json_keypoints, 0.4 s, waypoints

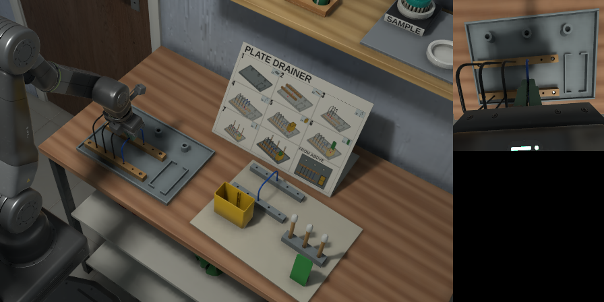R 471 -37 115, 24 1 -97, 1 -100 -1, 3. Base. Camera -339 -870 1429, 54 33 -77, 56 -83 4
{"arm": {"points": [441.7, -38.4, 231.4, 470.5, -25.4, 115.1, 470.6, -48.0, 114.8]}, "base": [0.0, 0.0, 0.000]}

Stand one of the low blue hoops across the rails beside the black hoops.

{"arm": {"points": [441.8, -40.2, 221.8, 470.5, -27.3, 105.5, 470.6, -47.3, 105.1]}, "base": [-0.1, 0.2, 0.000]}
